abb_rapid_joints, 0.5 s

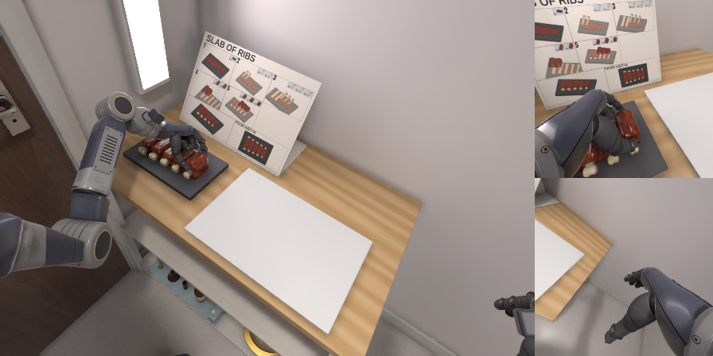R joints 76 71 -48 105 68 -99 12, 445 -390 262, 0 0 -100, 100 0 0, 96, tips 15 -12 123, 21 106 124, 4 106 125, -13 107 122, -28 104 102. L joints 29 34 3 77 41 -88 -13, 559 307 66, 0 -53 -84, -100 -1 0, 37, tips 15 -11 124, 15 -82 126, 7 -45 63, -10 -43 56, -22 -42 51. Torso joints 528. Base. Camera 155 -128 669, 59 29 -75, 56 -82 12
T_ROB_R: MoveAbsJ [76.0,70.6,-47.6,105.3,67.7,-98.5,12.0], vmax, fine, tool0;
T_ROB_R: g_MoveTo 96.0;
T_ROB_R: Set_thumb [14.9,-12.0,123.1];
T_ROB_R: Set_index [21.1,105.6,124.2];
T_ROB_R: Set_middle [4.0,106.3,125.3];
T_ROB_R: Set_ring [-12.5,106.7,121.6];
T_ROB_R: Set_little [-28.1,104.4,102.2];
T_ROB_L: MoveAbsJ [29.4,33.9,2.7,77.0,41.2,-88.5,-12.9], vmax, fine, tool0;
T_ROB_L: g_MoveTo 37.1;
T_ROB_L: Set_thumb [15.2,-11.3,124.4];
T_ROB_L: Set_index [15.2,-81.6,125.5];
T_ROB_L: Set_middle [6.5,-45.2,62.8];
T_ROB_L: Set_ring [-10.1,-42.9,56.0];
T_ROB_L: Set_little [-22.0,-42.1,50.9];
Set_torso [528.2];
Set_base [0.0,0.0,0.0];

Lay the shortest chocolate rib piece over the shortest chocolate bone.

T_ROB_L: MoveAbsJ [29.4,33.2,2.8,76.5,41.2,-87.4,-13.7], vmax, fine, tool0;
T_ROB_L: g_MoveTo 21.7;
T_ROB_L: Set_thumb [16.8,-32.3,121.4];
T_ROB_L: Set_index [17.0,-60.5,122.5];
T_ROB_L: Set_middle [6.5,-44.3,63.4];
T_ROB_L: Set_ring [-10.2,-43.1,55.9];
T_ROB_L: Set_little [-21.6,-42.1,50.8];
Set_base [0.0,0.2,0.0];
